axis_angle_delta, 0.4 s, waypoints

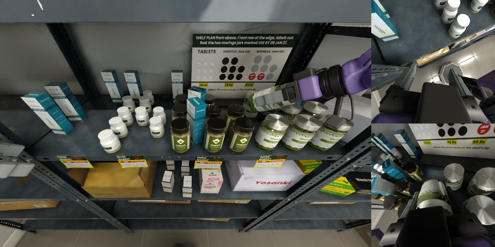R 482 -256 1359, 60 49 -64, 51 -84 -17, 65. L 304 394 1300, 44 -30 -85, -57 -82 0, 82. Base. Head 0 40. Camera 135 0 1552, 77 0 -64, 0 -100 0

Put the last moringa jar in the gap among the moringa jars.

right position: 1.7 0.1 -4.5; rotation: -0.52 0.80 0.30 20.5; gripper: 5.9
left position: 7.1 -2.6 0.7; rotation: -0.08 -0.39 0.92 6.3
base: 0.0 0.0 0.0
